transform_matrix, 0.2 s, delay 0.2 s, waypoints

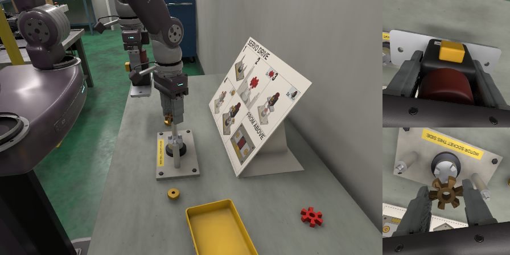R 388 19 139, -1 -1 -100, -48 88 0, 44. L 295 185 220, -1 0 -100, 2 100 0, 62. Base. Camera 379 -579 489, 8 83 -55, 99 -12 -4
right matrix: -0.878 -0.479 -0.006 0.388 -0.479 0.878 -0.006 0.019 0.009 -0.002 -1.000 0.139; gripper: 0.044
left matrix: -1.000 0.024 -0.008 0.295 0.024 1.000 0.004 0.185 0.008 0.003 -1.000 0.220; gripper: 0.062
base: 0.000 0.000 0.000

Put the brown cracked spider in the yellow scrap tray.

right matrix: -0.877 -0.481 -0.008 0.392 -0.481 0.877 -0.006 -0.004 0.010 -0.001 -1.000 0.141; gripper: 0.034
left matrix: -0.999 0.034 -0.009 0.296 0.034 0.999 0.009 0.185 0.009 0.009 -1.000 0.224; gripper: 0.052
base: 0.001 0.000 0.000
